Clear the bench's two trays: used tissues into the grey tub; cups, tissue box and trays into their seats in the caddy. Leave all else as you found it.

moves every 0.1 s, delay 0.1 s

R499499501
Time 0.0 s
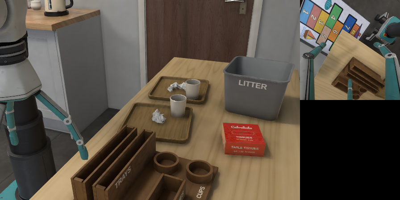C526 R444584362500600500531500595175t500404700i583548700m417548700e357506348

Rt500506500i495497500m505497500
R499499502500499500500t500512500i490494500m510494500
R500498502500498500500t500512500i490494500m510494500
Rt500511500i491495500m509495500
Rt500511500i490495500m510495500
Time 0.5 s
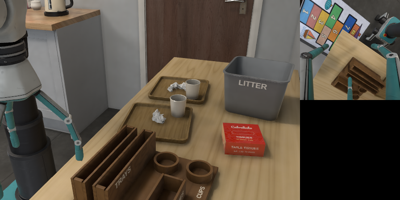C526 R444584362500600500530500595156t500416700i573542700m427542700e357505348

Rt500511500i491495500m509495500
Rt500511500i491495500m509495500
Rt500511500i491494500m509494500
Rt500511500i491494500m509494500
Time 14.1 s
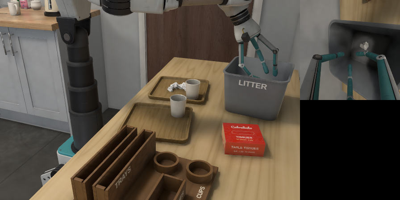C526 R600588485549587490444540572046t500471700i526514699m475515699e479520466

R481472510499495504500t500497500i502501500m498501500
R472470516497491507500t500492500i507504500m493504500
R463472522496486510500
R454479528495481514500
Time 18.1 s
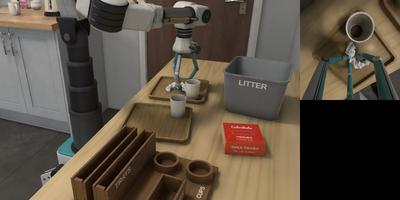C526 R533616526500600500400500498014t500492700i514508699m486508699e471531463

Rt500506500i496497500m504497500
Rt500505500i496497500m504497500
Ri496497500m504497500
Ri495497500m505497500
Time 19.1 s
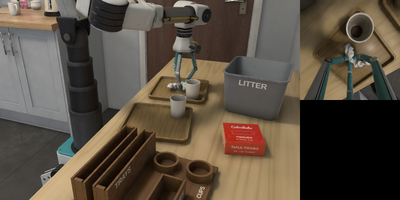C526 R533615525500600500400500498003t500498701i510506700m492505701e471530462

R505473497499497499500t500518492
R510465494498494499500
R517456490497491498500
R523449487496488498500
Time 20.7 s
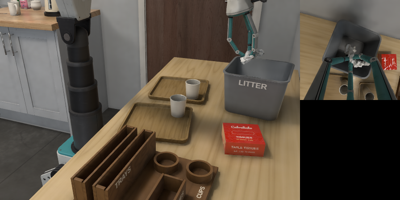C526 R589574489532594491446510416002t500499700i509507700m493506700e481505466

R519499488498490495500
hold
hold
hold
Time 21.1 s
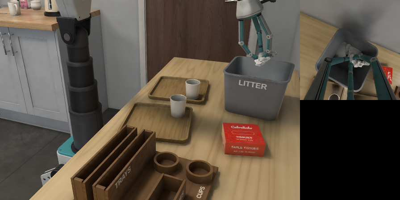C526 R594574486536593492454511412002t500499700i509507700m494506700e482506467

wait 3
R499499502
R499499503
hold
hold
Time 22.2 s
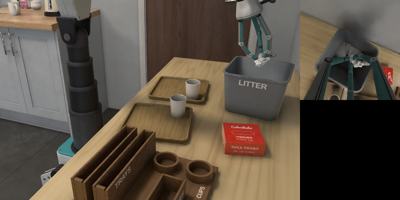C526 R595576486537593492454511412002t500498700i509506700m494506700e482507467

R506527499t500476499i514507499m484507499
R505525500t500475500i517510500m481510500
R503521500t500483501
R502513501m495503500
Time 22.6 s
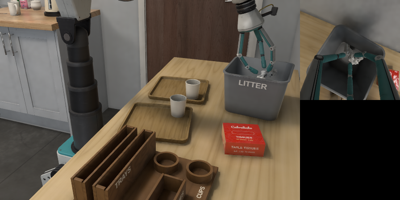C526 R597585486536593492454511412040t500473699i523513699m477513699e483511469

R501508500t500499500i501501500
hold
hold
hold
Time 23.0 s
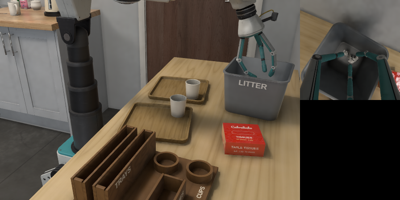C526 R597588485536593492454511412046t500471699i525515699m475515699e484513471

hold
R498491502
R495483502
R488475501501503500500
R480472499502507501500t500497500i503501500m497501500
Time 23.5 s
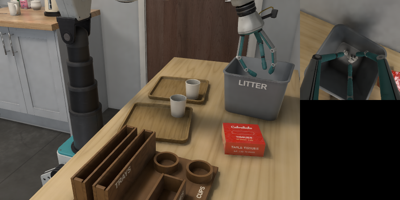C526 R597585486537593492454511412046t500471699i525515699m475515699e483511470

R470470497505513501500t500491500i508504500m492504500
R460471495507518502500t500486500i512507500m488507500
R447478491509526502500t500489500m490506500
R439485488510532503500
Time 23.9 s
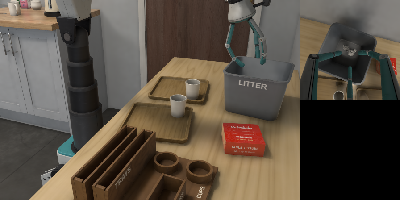C526 R585575484534594492439516422068t500459699i535520699m465520699e477507461

R432495486512536504500
R429503485512538504500
R429513485512539504500
R431521486511539504500
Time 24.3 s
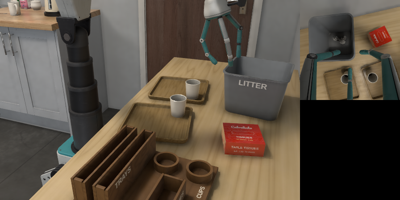C526 R561574478528596491412522458075t500456699i538522699m462522699e462507447

R434530487510537504500
R438534487508535504500e456512480
R446534489507530504500e460511484
R455532491506526503500e466509488
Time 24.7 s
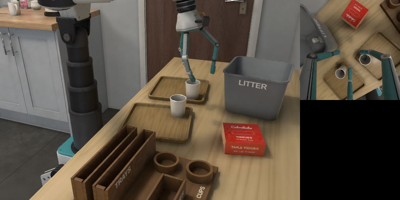C526 R537585473521597492402521504075t500456699i538522699m462522699e445511438

R465527494504520502500
R473521495503515502500
R483513498502509502500
R492505500501504501500
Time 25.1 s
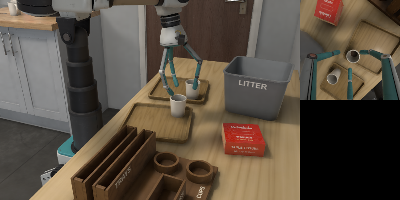C526 R525595470517598492406518529075t500456699i538522699m462522699e435514435

hold
hold
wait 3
R501498501
hold
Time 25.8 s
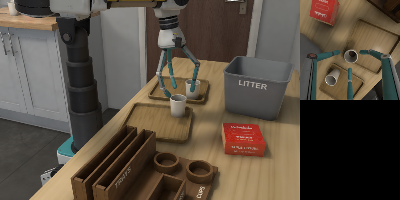C526 R524596470516598493406517531075t500456699i538522699m462522699e434514434

hold
R499499501
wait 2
R499505502
R499512502
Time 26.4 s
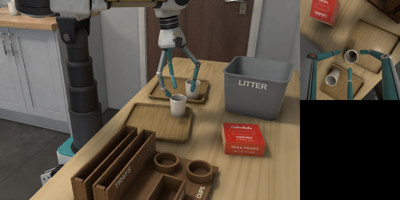C526 R524596470516598493406517531075t500456699i538522699m462522699e434514434

R498520502
R498523501t500503500i498499500m502499500
R498522501t500508500i493496500m507496500
R499517501t500512500i490494500m510494500
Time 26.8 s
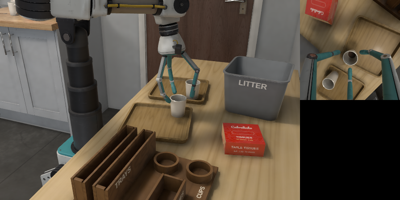C526 R523602470516599493406517530074t500457699i537522699m462522699e434517435

R500510501t500512500i490494500m510494500
R500505502t500501500i499500500m501499500
Rt500503499i496498499m505497499
Rt500507498i491495498m510494498
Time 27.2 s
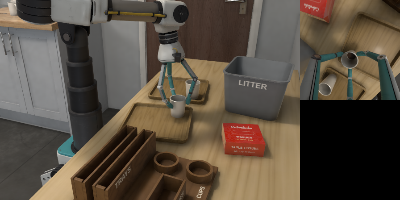C526 R523607470516598493406517531052t500468700i528516699m471517699e434519435

Rt500513498i486491497m515491497
Rt500511498i487492497
hold
hold
R500493499500501500500
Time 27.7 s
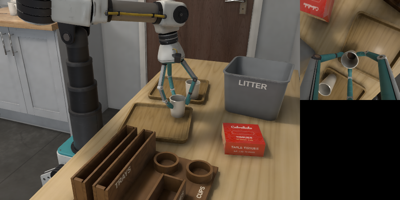C526 R523607470516598493406517531048t500470699i526515699m473515699e434519435

R500487496500502500500
R501481489499503500500
R501479481499505500500
R501477469500508500500
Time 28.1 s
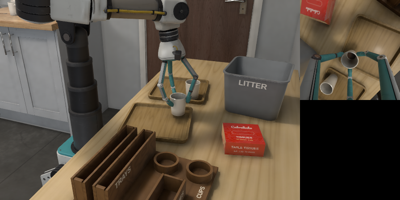C526 R524604468516598492407517532048t500470699i526515699m473515699e434518435

R502477458500510500500
R504479446500512500500
R504483438500514500500
R504487433500515500500
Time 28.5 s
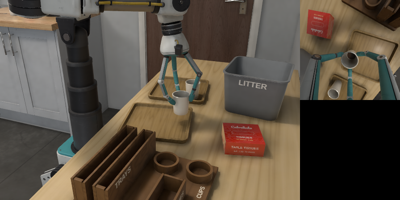C526 R525596454515598491411517543048t500470699i526515699m473515699e430514433

R505490430499515499500
R505493429499514499500m514493496
R505497428499513500500
R505500430499512500500e513498503
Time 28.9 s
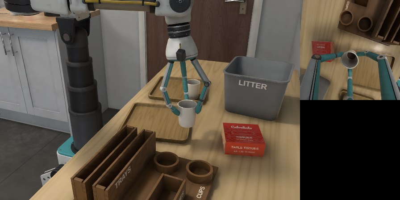C526 R527593425512599488422517560048t500470699i527515699m474516699e429513433

R504502433499512500500
R504503440499510499500
R503503448498508499500i486493497m513492497
R502504460498506499500
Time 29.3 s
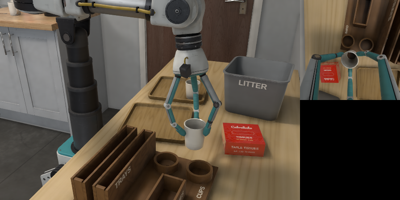C526 R528594403510599487430516569048t500470699i527515699m474516699e434512434

R501503470498505500500
R501501483499503500500
R500499493
hold
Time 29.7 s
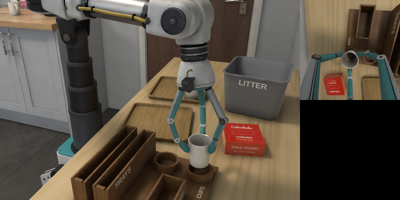C526 R529596390510599486434517574048t500470699i526516699m473516699e440513436

hold
hold
R500501503
R500505504
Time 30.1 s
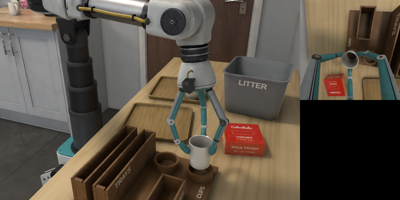C526 R529596390510598485435517574048t500470699i526516699m473516699e440513436

R500510504
R499514504
R499516503
R499515502
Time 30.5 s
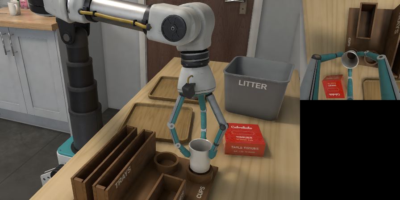C526 R530600390510598485435517574048t500470699i526516699m473516699e441514437

R499511502
R500506502
R500502502
hold
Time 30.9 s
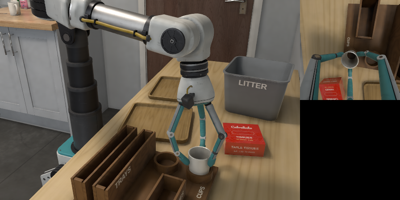C526 R530605390510598485435517574048t500470699i526516699m473516699e441517437

hold
Rt500505499i493497498m507496498
R499499502500501500500t500501500i500500501m500500501
R499498502t500499500i501500500m499501500
R499496502500500500500t500499500i501501500m499501500
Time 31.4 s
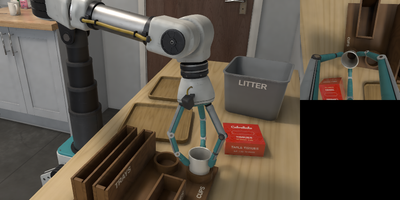C526 R530605391510598485435517574051t500469699i528516700m473516700e442517438

R499492504t500498500i501501500m498501500
R500486507500501499500t500497500i502502500m498501500
R501480516501504499500t500492500i507504500m493504500
R501476525502507498500t500498500i502501500m498501500
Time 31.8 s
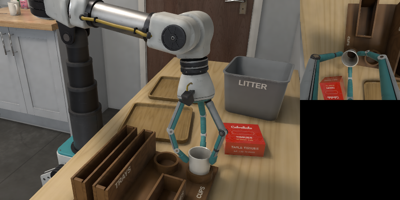C526 R530603392510598486436518575056t500465699i530518699m470517700e441516437

R502473538503511498500t500495500i505503500m495503500
R503473548504514497500t500494500i505503500m494503500
R505475560505517497500
R505479569506519496500
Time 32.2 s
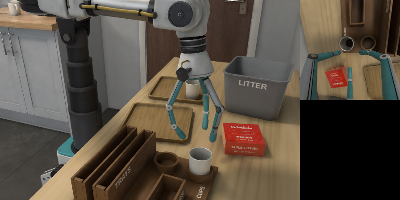C526 R531594406511599487448517583072t500458699i536521699m463521700e436513435

R506486574506519496500
R505493576506519497500i501500500
R506501576506518497500
R506506577506517497500e511507505
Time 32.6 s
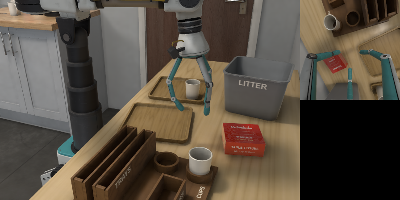C526 R533590432514599491469513594075t500456699i538522699m462522700e434513434

R506510577505515498500
R506512577505514498500
R506512577505513498500
R506509577504511498500
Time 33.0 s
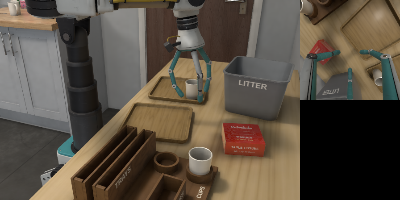C526 R536594459516599494488508599075t500456699i538522699m462522700e439516436

R506505577504510499500
R506502576503508499500
R506499568503507499500e530508518
R505498559502506499500e527505517
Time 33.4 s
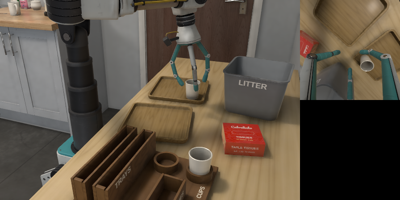C526 R539596489517598496501504600075t500456699i538522699m462522700e452521444

R504498547
R502499537501503500500
R501499523501502500500
hold
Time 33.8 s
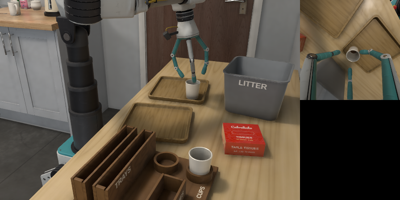C526 R540596503517598497506503600075t500456699i538522699m462522700e458522448

hold
hold
R499505501
R499512501
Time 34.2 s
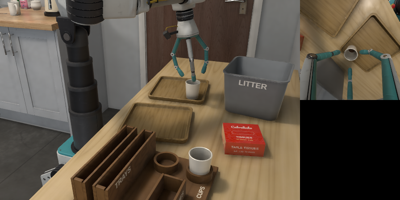C526 R540596504517598497506502600075t500456699i538522699m462522700e459522449

R499520501
R499523500t500503500i498499500m502499500
R499522501t500508500i493496500m507496500
R499517501t500512500i490494500m510494500
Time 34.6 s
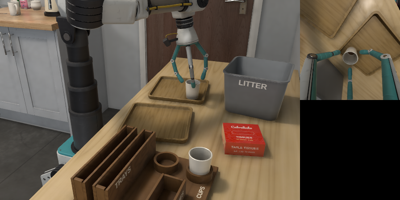C526 R540604504517598497506502600069t500460699i536521699m464521700e459526450

R500510502t500512500i490494500m511494500
Rt500501500i499499500m501499500
R499501501t500502500i496498499m505497499
R499500501t500506498i491495497m510494497
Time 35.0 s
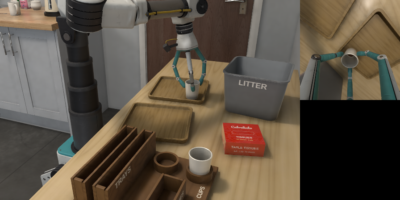C526 R540607504517598497506502600054t500468699i529516699m471517700e459528450

Rt500512497i485492496m515491496
hold
Rt500510498i487492497
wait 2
R499492500
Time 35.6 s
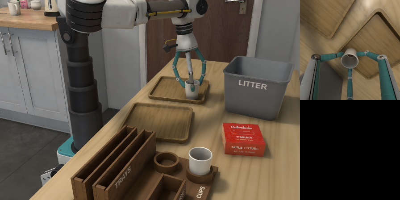C526 R540607504517598497506502600048t500470699i526515698m473516699e458528450

R498485497
R497477491500501500500
R494472484500503500500
R492466474500504500500
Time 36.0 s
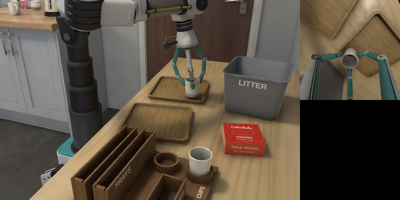C526 R539603502517598497506502600048t500470699i526515699m473516699e458526449

R489462465500505500500
R486459456500506500500
R484459449500508500500e467477477
R483463443500509500500e464477478
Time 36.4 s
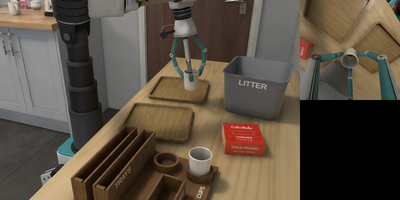C526 R536591490517598496512502599048t500470699i526515699m473516699e450520442

R481467440500511501500
R480473438500513501500
R480479437500515500500
R480486434500517500500
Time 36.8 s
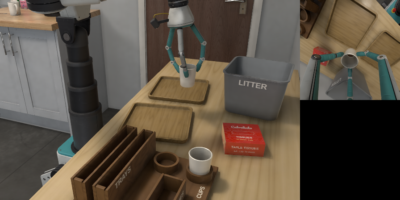C526 R530579469516599495525501597048t500470699i526515699m473515699e437512435

R480493433499519500500
R480501433499521500500
R481508435499522500500
R480515436499523500500
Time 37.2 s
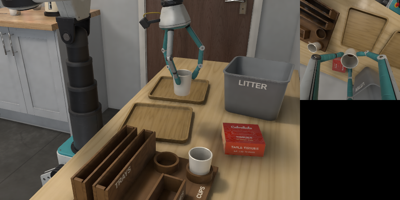C526 R523576444515598491547501588048t500470699i526515699m473515699e425510431

R481521438499524500500
R482526440500525500500
R483530443500525500500e493503499
R485529449499523500500e498504500
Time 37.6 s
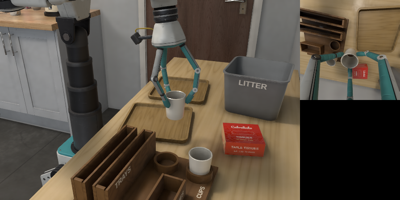C526 R516584420511599487571501571048t500470699i526515699m473515699e418511430

R487525457499520500500
R489520467499516500500
R491515475499512500500
R495508485499507500500
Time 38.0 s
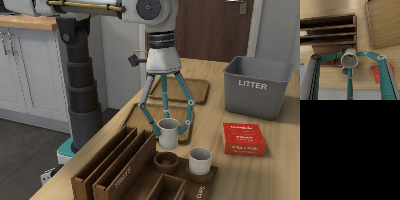C526 R511594403507599485586501550048t500470699i526515699m473515699e418512430

hold
R499499500
hold
hold
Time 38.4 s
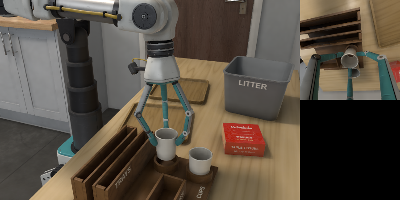C526 R510596399506599484589502545048t500470699i526515699m473515699e418513431

R500501502
R500505503
R500511504
R500514504
